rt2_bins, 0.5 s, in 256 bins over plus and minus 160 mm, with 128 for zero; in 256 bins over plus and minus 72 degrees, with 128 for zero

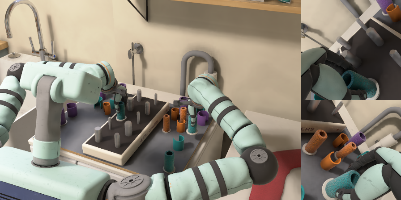R 583 -261 944, -1 0 -100, 94 34 0, 24, tips 13 21 104, 17 57 105, 3 57 105. L 565 4 952, 1 -1 -100, -100 0 -1, 28, tips 13 -19 104, 18 -59 106, 4 -59 105. Base. Camera -369 -474 1591, 81 31 -50, 36 -93 -1

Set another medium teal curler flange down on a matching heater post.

0 147 198 172 128 127 127 223 127 119 131 128 134 131 128 132 130 140 134 176 128 128 119 102 128 137 128 128 120 128 128 120 128 128 128 128
